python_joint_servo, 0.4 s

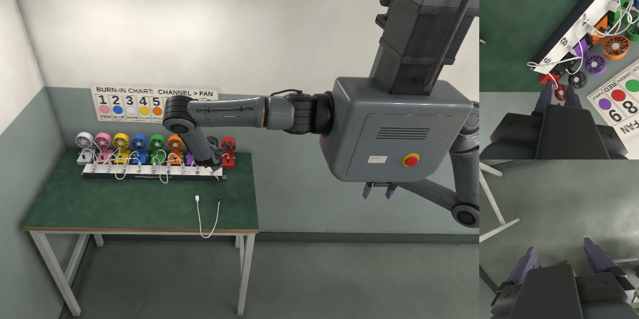R joints -25 26 -33 127 70 -97 -30, 219 -235 126, 0 0 -100, 0 -100 0, 94. L joints 68 85 -132 107 20 -22 -151, 402 483 156, 71 1 -70, 59 54 60, 28. Torso joints 598. Base. Camera -772 500 1133, 77 -9 -63, -7 -100 7
right.servo_j([-0.429, 0.453, -0.573, 2.216, 1.230, -1.687, -0.520])
right.gripper.move(0.094)
left.servo_j([1.191, 1.482, -2.300, 1.875, 0.351, -0.380, -2.644])
left.gripper.move(0.028)
torso.move(0.598)
base.move(0.000, 0.000, 0.000)

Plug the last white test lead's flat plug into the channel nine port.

right.servo_j([-0.433, 0.450, -0.568, 2.216, 1.221, -1.685, -0.517])
left.servo_j([0.882, 1.429, -2.210, 1.719, 0.747, -0.146, -2.536])
